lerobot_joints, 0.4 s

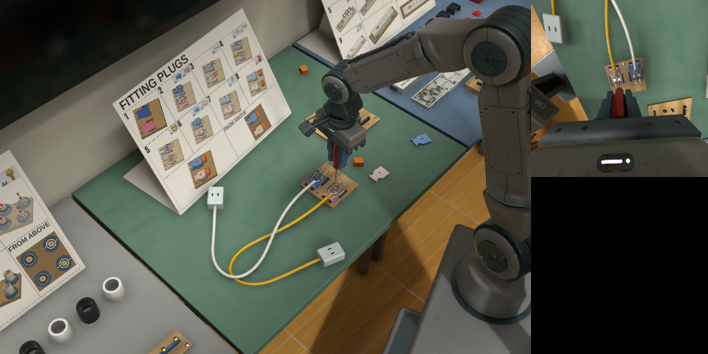R joints 30 15 14 120 -5 45 -77, 450 -125 875, 0 0 -100, 90 -44 0, 20. Torso joints 411. Base. Camera 147 788 1932, 30 -57 -76, -90 -44 -2
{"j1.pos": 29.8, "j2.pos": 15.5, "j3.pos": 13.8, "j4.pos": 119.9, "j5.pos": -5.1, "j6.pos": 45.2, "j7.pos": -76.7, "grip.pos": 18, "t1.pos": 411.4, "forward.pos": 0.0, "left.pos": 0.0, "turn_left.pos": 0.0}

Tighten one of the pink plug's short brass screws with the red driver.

{"j1.pos": 29.6, "j2.pos": 15.5, "j3.pos": 14.0, "j4.pos": 120.4, "j5.pos": -5.4, "j6.pos": 44.6, "j7.pos": -78.1, "grip.pos": 13, "t1.pos": 411.4, "forward.pos": 0.0, "left.pos": 0.0, "turn_left.pos": 0.0}
